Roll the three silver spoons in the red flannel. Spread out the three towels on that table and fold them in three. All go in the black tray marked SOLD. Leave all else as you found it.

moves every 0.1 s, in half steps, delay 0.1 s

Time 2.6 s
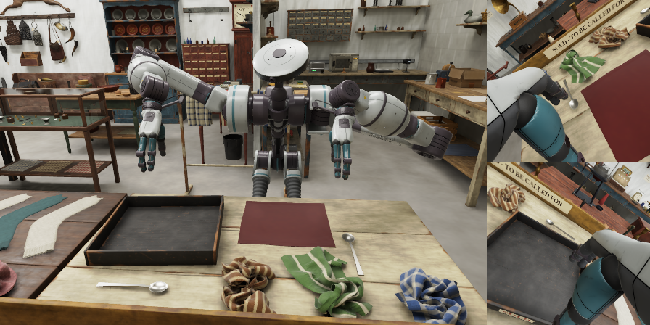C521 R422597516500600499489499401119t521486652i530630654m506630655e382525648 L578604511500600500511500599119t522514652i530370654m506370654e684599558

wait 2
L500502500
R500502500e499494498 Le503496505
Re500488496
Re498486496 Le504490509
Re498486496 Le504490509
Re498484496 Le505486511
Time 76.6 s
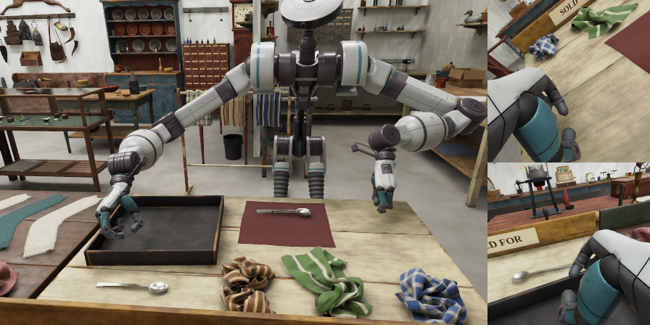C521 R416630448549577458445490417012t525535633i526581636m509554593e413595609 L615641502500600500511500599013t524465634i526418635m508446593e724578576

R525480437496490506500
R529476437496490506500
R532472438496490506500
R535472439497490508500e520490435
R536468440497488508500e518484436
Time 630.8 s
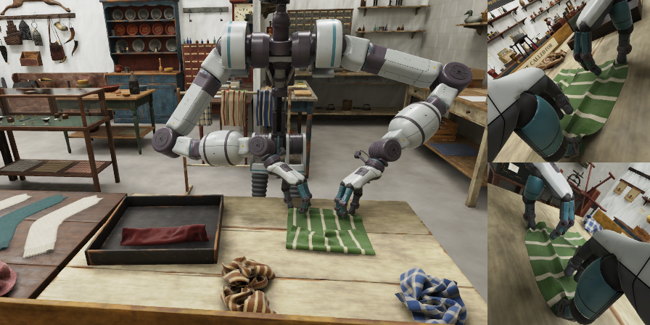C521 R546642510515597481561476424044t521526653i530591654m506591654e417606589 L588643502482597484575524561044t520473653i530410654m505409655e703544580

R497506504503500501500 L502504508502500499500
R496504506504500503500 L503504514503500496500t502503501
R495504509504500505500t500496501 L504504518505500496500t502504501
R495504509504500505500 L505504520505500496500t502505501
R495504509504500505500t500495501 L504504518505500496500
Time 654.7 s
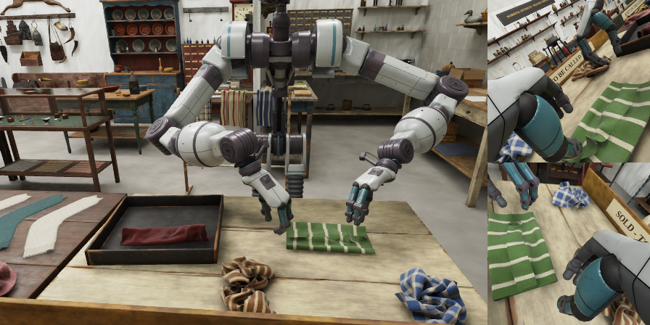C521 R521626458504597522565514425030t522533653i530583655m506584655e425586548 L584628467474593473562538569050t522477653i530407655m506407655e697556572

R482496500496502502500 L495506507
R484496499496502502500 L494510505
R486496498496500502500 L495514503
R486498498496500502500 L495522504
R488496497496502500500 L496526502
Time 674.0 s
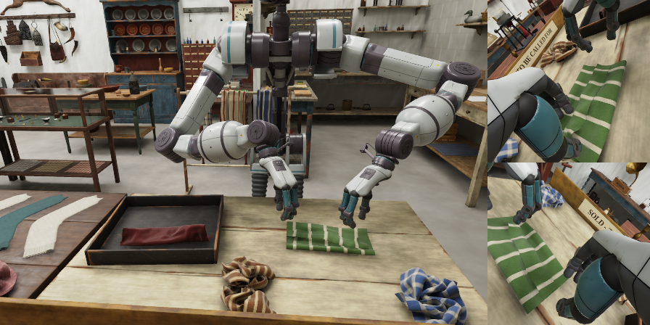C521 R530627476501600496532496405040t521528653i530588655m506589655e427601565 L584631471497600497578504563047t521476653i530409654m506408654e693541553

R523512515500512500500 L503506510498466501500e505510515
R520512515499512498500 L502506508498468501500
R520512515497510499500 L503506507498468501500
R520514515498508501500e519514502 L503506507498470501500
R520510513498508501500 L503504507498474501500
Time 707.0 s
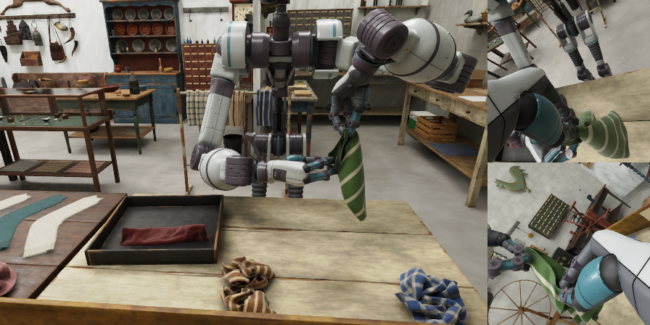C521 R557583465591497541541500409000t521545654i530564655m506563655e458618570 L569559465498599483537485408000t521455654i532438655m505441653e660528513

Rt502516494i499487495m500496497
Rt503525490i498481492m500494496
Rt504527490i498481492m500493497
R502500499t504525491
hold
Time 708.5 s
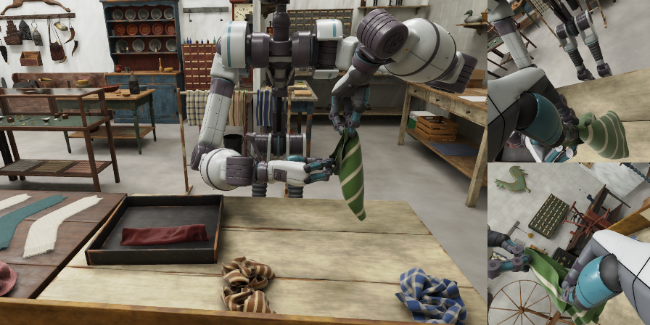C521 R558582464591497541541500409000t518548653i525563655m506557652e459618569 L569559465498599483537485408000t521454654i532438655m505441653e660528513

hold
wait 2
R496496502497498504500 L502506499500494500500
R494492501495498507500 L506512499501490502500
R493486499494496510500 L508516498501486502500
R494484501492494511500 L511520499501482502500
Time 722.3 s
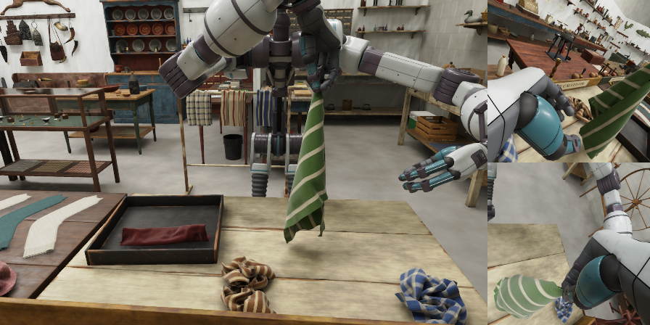C521 R545526450497595470581520555000t518550653i526563655m506558653e454526506 L602582438426550544552501586036t522470653i530414655m506414655e686544543

hold
hold
hold
hold
hold
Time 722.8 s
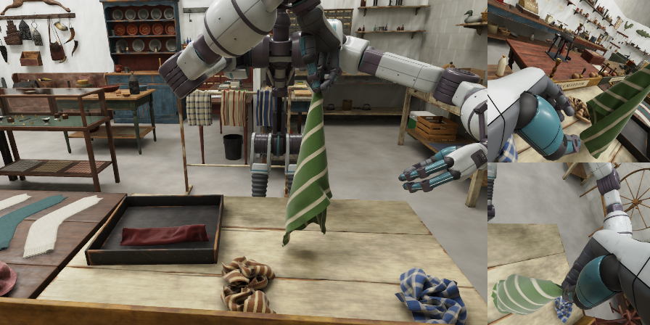C521 R545526450497595470581520555000t518550653i526563655m506558653e454526506 L602582438426550544552501586036t522470653i530414655m506414655e686544543

hold
hold
hold
hold
hold
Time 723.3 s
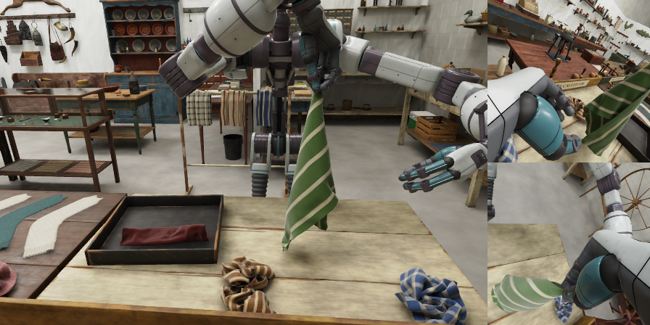C521 R545526450497595470581520555000t518550653i526563655m506558653e454526506 L602582438426550544552501586036t522470653i530414655m506414655e686544543

hold
hold
hold
hold
hold
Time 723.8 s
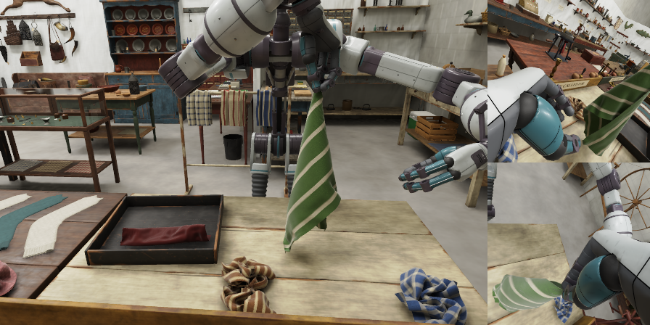C521 R545526450497595470581520555000t518550653i526563655m506558653e454526506 L602582438426550544552501586036t522470653i530414655m506414655e686544543

hold
hold
hold
hold
hold
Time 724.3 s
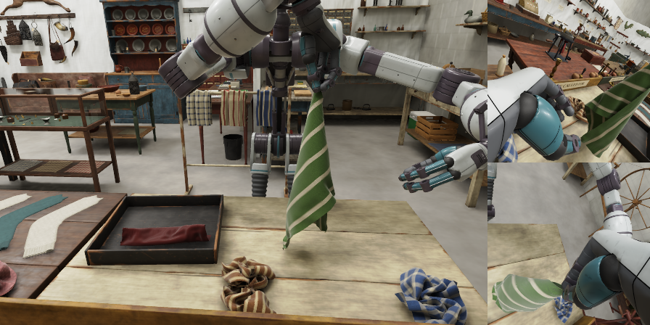C521 R545526450497595470581520555000t518550653i526563655m506558653e454526506 L602582438426550544552501586036t522470653i530414655m506414655e686544543

hold
hold
hold
hold
hold
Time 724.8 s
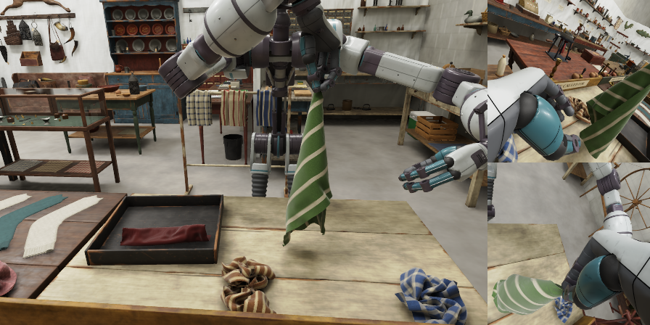C521 R545526450497595470581520555000t518550653i526563655m506558653e454526506 L602582438426550544552501586036t522470653i530414655m506414655e686544543

hold
hold
hold
hold
R489500510497504499500 L503502501
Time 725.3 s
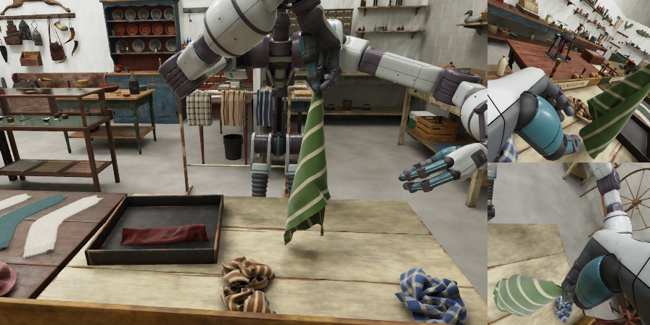C521 R545526450497595470581520555000t518550653i526563655m506558653e454526506 L602582438426550544552501586036t522470653i530414655m506414655e686544543

R475502521496510497500 L503504501
R463504529497514495500 L503504501
R457504534497516493500e438520523 L501504502
R452502539497518493500 L503506501502500499500
R453504541497518493500 L504506500
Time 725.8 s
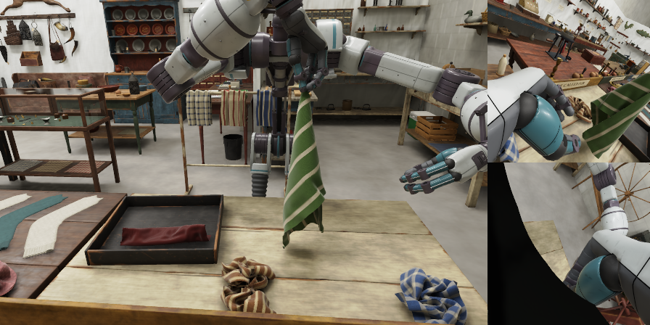C521 R537527456497594466587519545000t519550653i526563655m506558653e443530510 L603583438426550544552500586036t522470653i530414655m506414655e687544544

R455506540497518493500 L507508501
R454506538497518495500 L507508501
R459506535497518495500 L507508501
R466508530497518495500 L504508500
R474510524497514495500 L506510499
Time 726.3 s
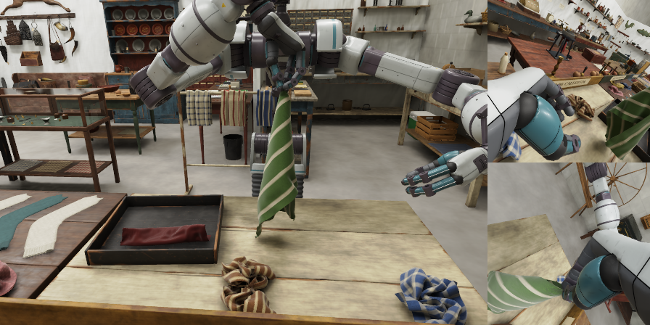C521 R526528466496593463594515530000t519550653i526563655m506558653e426536519 L605585438426550545552500586036t522470653i530414655m506414655e686545544

R484510517498512496500 L507508501
R494516510500510496500 L507510501
R500522504500508496500 L507510501
R502532504501506497500 L507510501
R500540504501506497500 L507510501
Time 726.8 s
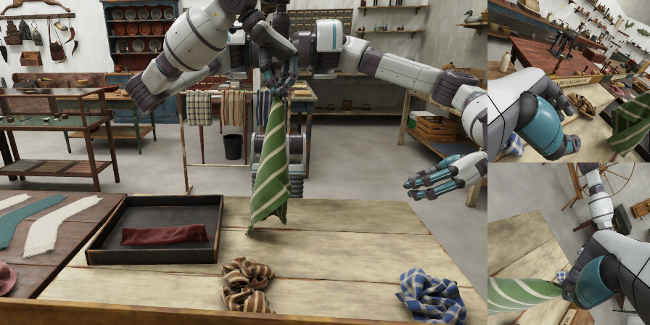C521 R522533470496593462598511519000t519550653i526563655m506558653e419541525 L606587438426550545552500586036t522470653i530414655m506414655e686546544

R500544504501506497500 L507512501
R499544503499506498500 L507510501
R501540502499504498500 L506508499
R501538502 L509510500
R504532498 L507512501
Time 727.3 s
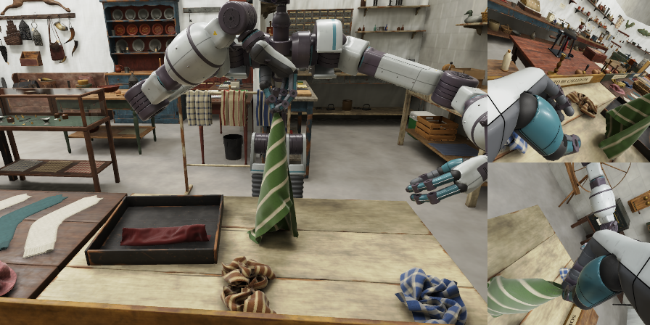C521 R522544471496593463599510514000t519550653i526563655m506558653e417548529 L608590438426550545551500586036t522470653i530414655m506414655e686547544

R509526496 L507510501
R516524492 L507510501
R522524490 L507510501e500496500
R529524486 L507512501
R534522483 L509510500
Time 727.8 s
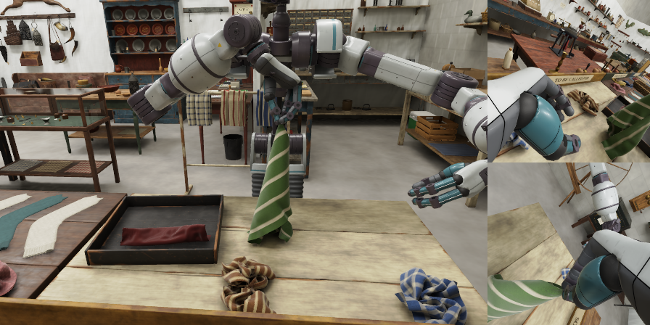C521 R525551469496593463599510514000t519550653i526563655m506558653e418553530 L610593439426550545552500586036t522470653i530414655m506414655e686547545

R537524480 L507512501
R543522479 L506508499
R544522476 L506508499
R547520477 L505508502
R548518475 L505508502
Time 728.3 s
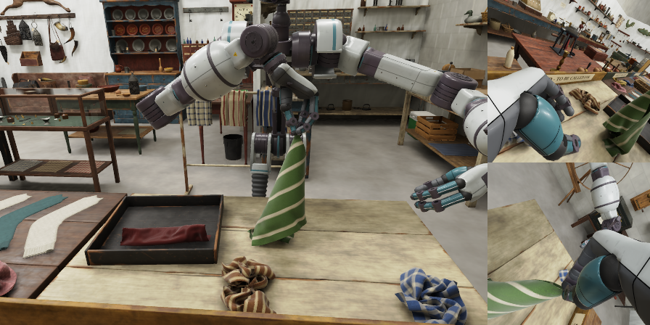C521 R537558463496593463599510514000t519550653i526563655m506558653e427555525 L612595439426550545552500586036t522470653i530414655m506414655e686548545

R550518476 L506508499
R549516476 L506508499
R546516475 L504508500
R544514476 L504506500
R543514479 L505506502
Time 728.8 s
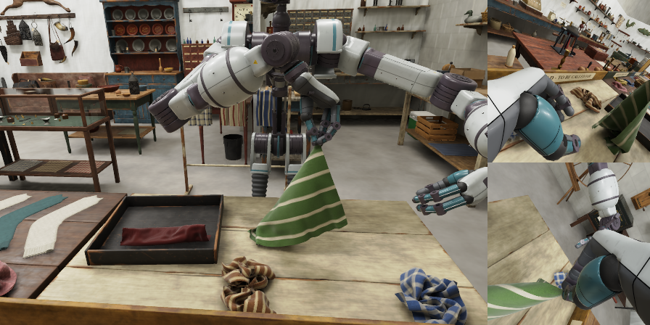C521 R550562456496593463599510514000t519550653i526563655m506558653e439556520 L614598439426550545551500586036t522470653i530414655m506414655e685549545

R540512481
R534510483 L503504501
R527510487 L503504501
R521510488 L503506501
hold
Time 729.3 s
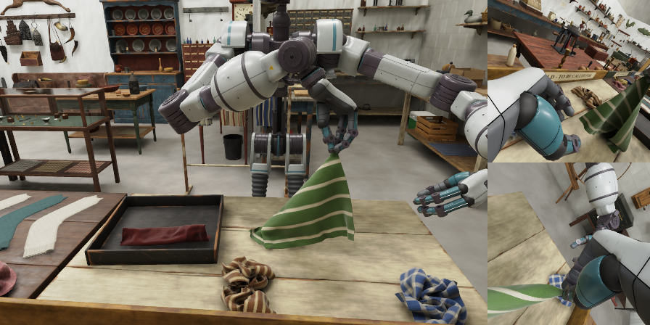C521 R559566451496593463599510514000t519550653i526563655m506558653e448557516 L615599439426550545552500586036t522470653i530414655m506414655e685549545

R504500498
hold
hold
hold
hold
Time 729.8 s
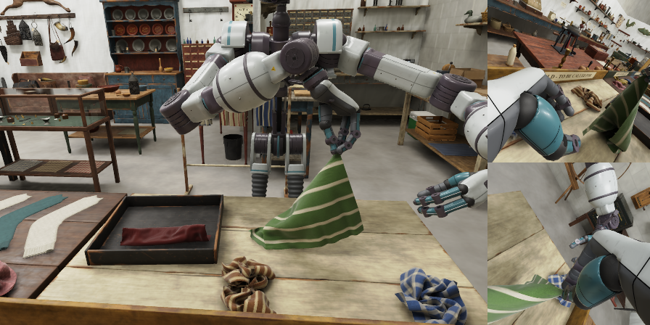C521 R560566451496593463599510514000t519550653i526563655m506558653e449557516 L615599439426550545552500586036t522470653i530414655m506414655e685549545

hold
hold
hold
hold
hold
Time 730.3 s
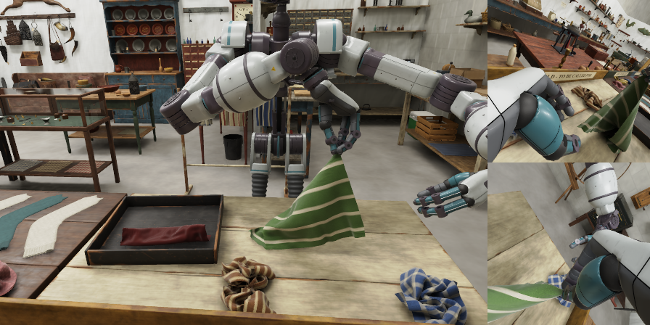C521 R560566451496593463599509514000t519550653i526563655m506558653e449557516 L615599439426550545552500586036t522470653i530414655m506414655e685549545

hold
hold
hold
hold
hold
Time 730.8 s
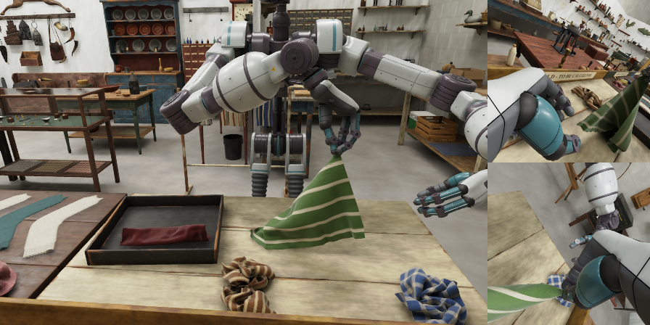C521 R560566451496593463599510514000t519550653i526563655m506558653e449557516 L615599439426550545552500586036t522470653i530414655m506414655e685549545

hold
hold
hold
hold
L491508500500496500500t500497500i500502500m500503500
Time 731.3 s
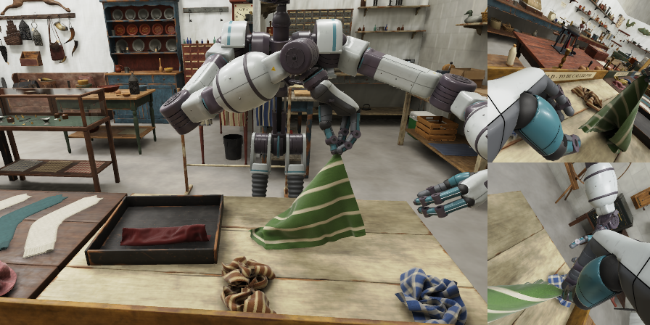C521 R560566451496593463599510514000t519550653i526563655m506558653e449557516 L615599439426550545552500586036t522470653i530414655m506414655e685549545

L479516499501490502500m500501500
L469524500501486502500t500491499i500505499m500503499
L464526500499486503500t499500500i500501500m500501500e506522522
Re496494497 L461528501499484503500t500496499i500503499m500502499e504524522
L459532502501482502500t500503501i500499501m500500501
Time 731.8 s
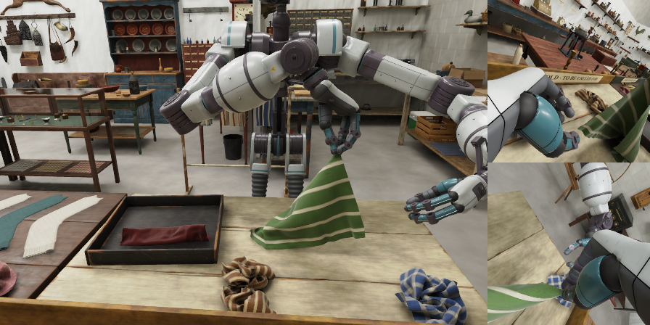C521 R560566451496593463599509514000t519550653i526563655m506558653e449557515 L608605439421549537543500590028t521465653i530417654m506417654e686552548

L460528500501482502500
L458534500501482502500e500526518
L456532501501484502500t500501500e496532520
L459528502498486501500
L462524500498490501500
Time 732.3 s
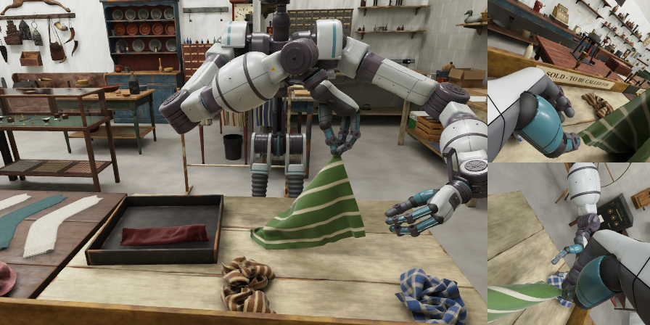C521 R560566451496593463599509514000t519550653i526563655m506558653e449556515 L596613438416547525528500596030t521467653i530417655m506417655e686559552

L466524503500494500500
L469520504
L472516502500498500500
L473516504
L474514506
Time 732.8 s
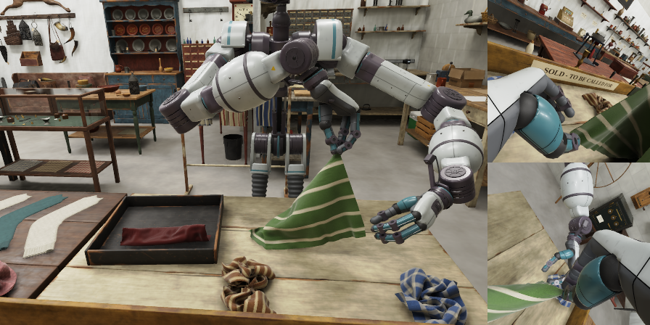C521 R560566451496593463599510514000t519550653i526563655m506558653e449556515 L587618439414547521524500597030t521467653i530417655m506417655e684563553

L475512508
L477512507
L478512506
L480512505
L485510505
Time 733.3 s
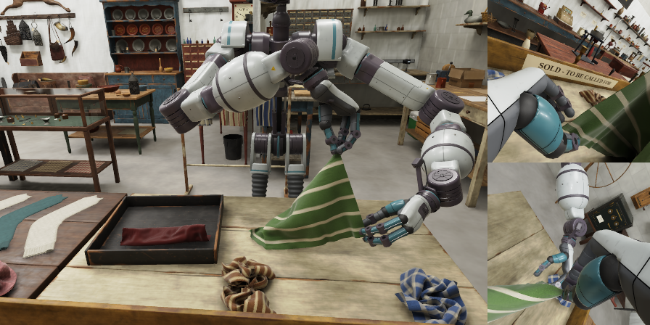C521 R560566451496593463599510514000t519550653i526563655m506558653e449556515 L581622441415547521524500597030t521467653i530417655m506417655e683566552

L488506503
L492502502
hold
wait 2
Lt500496500i500505500m500505500
Lt500495500i500507500m500506500
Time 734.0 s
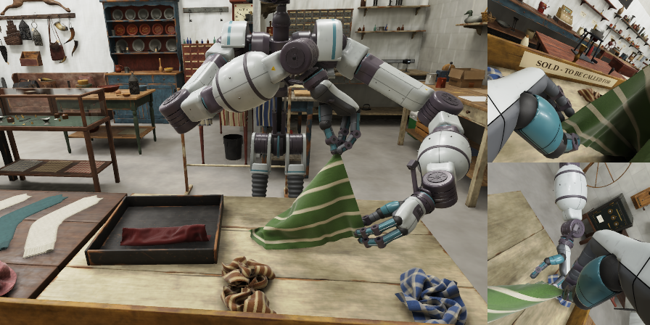C521 R560566451496593463599510514000t519550653i526563655m506558653e449556515 L579623441414547521524500597030t521467653i530417655m506417655e682567552

Lt500495500i500507499m500506499
Lt500496500i500507499m500506499
Lt500496500i500506500m500506500
Lt500496500
Lt500496500i500505500m500505500
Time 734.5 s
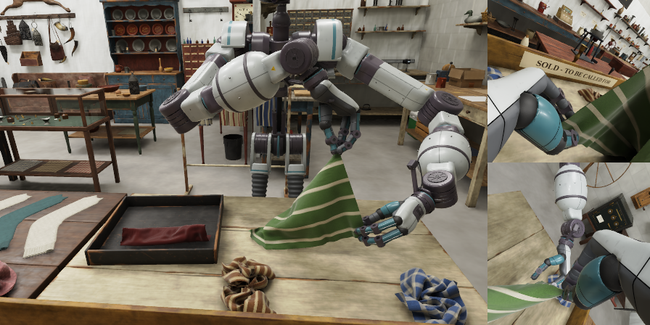C521 R560566451496593463599509514000t519550653i526563655m506558653e449556515 L579623441414547521524500597015t522461653i530426655m506426654e682567552

Lt500496500i500506500m500506500
Lt500495500i500506500m500506500
Lt500495500i500505500m500505500
Lt500495500
Lt500495500i500505500m500505500
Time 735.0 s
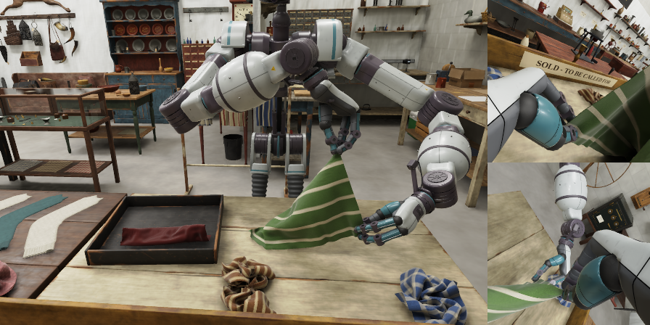C521 R560566451496593463599510514000t519550653i526563655m506558653e449556515 L579623441414547521524500597002t522455653i530433655m506433655e682567552

Lt500494500i500505499m500505500
Lt500494500
Lt500496499i500506498
Lt501486496i499510497m501504498
Lt502477492i499515494m501507496
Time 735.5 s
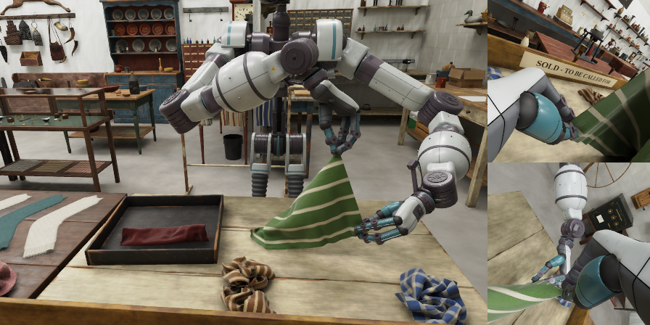C521 R560566451496593463599510514000t519550653i526563655m506558653e449556515 L579623441414547521524500597000t521453655i530436655m506439655e682567552

Lt503471488i498519492m501509495
Lt503472489
Li496518492
Li492516493
L500498500
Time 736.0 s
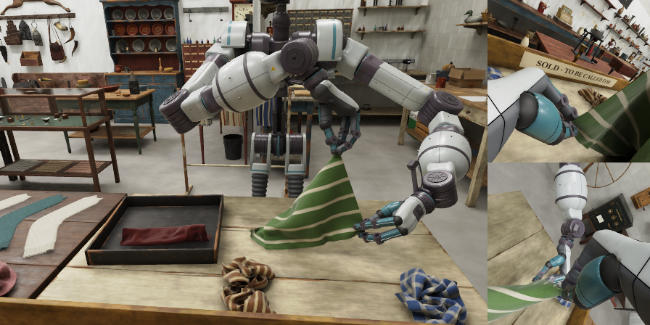C521 R560566451496593463599510514000t519550653i526563655m506558653e449556515 L579623441414547521524500597000t521450653i532437655m506440654e682567552

Li498519492
Lm501508496
Li494517493
hold
L500498500
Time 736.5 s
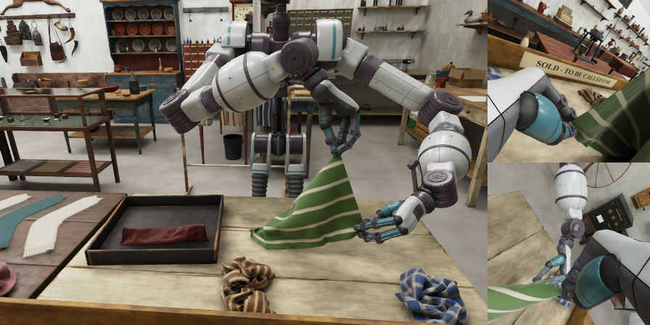C521 R560566451496593463599509514000t519550653i526563655m506558653e449556515 L579623441414547521524500597000t520450654i532437655m506440655e682567552

Li497518492
hold
hold
hold
R495500498 L504490498499500498500e507484497
R489502496 L506480499497500495500
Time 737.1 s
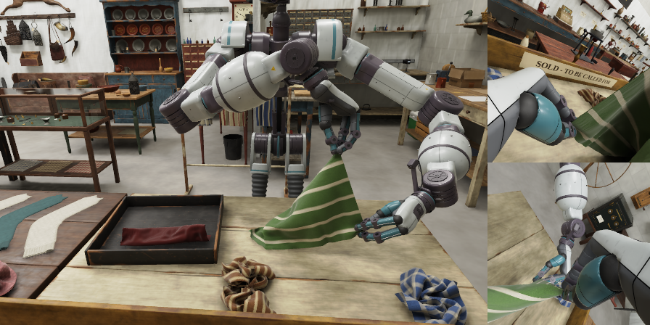C521 R560566451496593463599509514000t519550653i526563655m506558653e449556515 L579622441415547521524500597000t520450654i531438655m506440655e682566552

R483502497 L508470498497502490500
R481504498 L510470497497502488500
R479504494 L511464495497500488500
R478504495 L512464497497500488500
R477504493 L512458497496502487500
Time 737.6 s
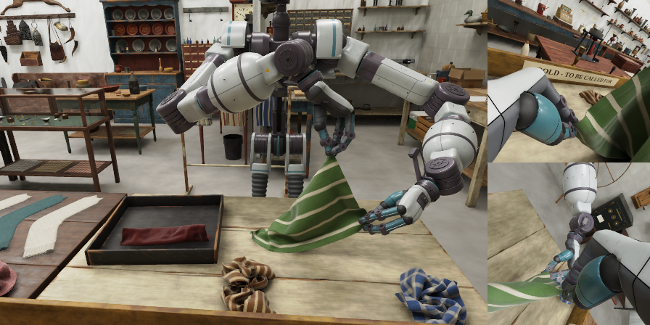C521 R556567450496593463599509514000t519550653i526563655m506558653e446557517 L581615441419555520525501597000t520451654i531438655m506439655e686558551

R477504493 L510458497496502487500
R477504493 L509456496496502487500
R475504494 L509456496496502487500e513450494
R477504493 L509452496495500485500e513450494
R478502491 L509452496497500484500e512456497
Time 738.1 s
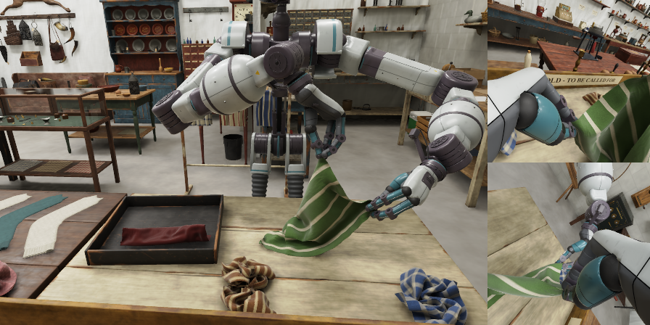C521 R549568448496593463599509514000t519550653i526563655m506558653e441557519 L584604440426565519526502597000t520451654i531438655m506439655e690546550

R480504492 L505456497497502484500e508464494
R481500489 L504452494495502485500e506466495
R483498488 L501452493493500486500e504468494
R482496486 L498452492493500486500e501470493
R482490486 L497450490495500485500e499472489
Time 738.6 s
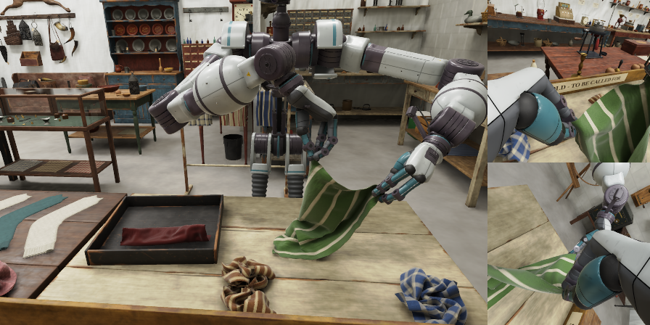C521 R544568446496593463599509514000t519550653i526563655m506558653e439557520 L586593438436575516527503596000t520451654i531438655m506439655e692536548

R483486484 L498446487494502483500e498472487
R484484481 L497446486494502483500e496474487
R483478479 L498444481492500484500
R485474478 L498442481492500484500
R485480478 L496448482492502484500
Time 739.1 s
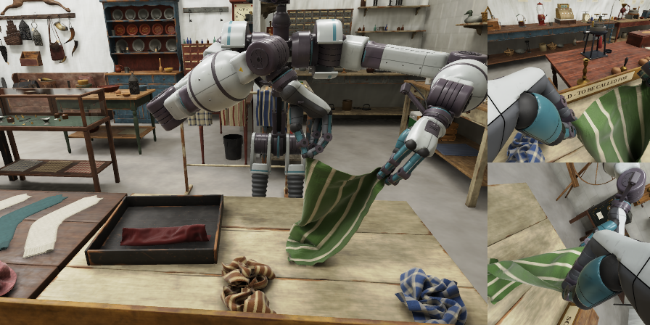C521 R540565441496593463599509514000t519550653i526563655m506558653e438554519 L586580435447584511528505596000t520451654i531438655m506439655e691528545

R487476477 L495446480493502486500
R489474477 L495448480495500485500
R490476476 L495452480494500487500
R491476478 L495454480495500489500e488478479
R491476478 L497458479496500491500e488478479
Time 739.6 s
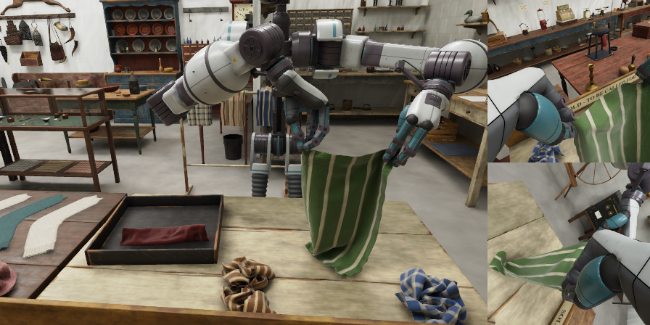C521 R536558435497593463599509514000t519550653i526563655m506558653e439549517 L585564429461592505529508595000t519451654i531438654m506439655e688524540

R493476477 L496458478497502493500
R495478476 L496464478498502492500
R496474473 L495464476499502494500
R496472473 L496462473499502494500
R494474474 L493464472499502494500
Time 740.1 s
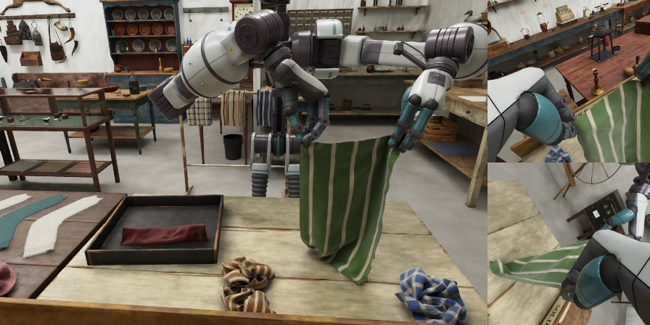C521 R534551428497593463599509514000t519550653i526563655m506558653e442544514 L584554423467594503531508595000t520451654i531439654m506439655e684519534

R494474474 L493466472499502494500
R495472476 L494468474497502495500
R496478478 L496472478497502495500
R497478479 L497474479500502496500
R498480483 L496478482500502496500
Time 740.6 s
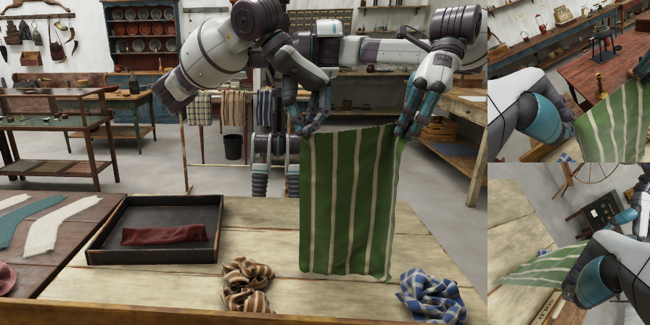C521 R532544421497593463599509514000t519550653i526563655m506558653e446538511 L583545416472596502533507594000t520451654i531439654m506439655e678516527

R497486486 L497482486498502496500e488486488
R498494492 Le495488494
hold
hold
L500498500
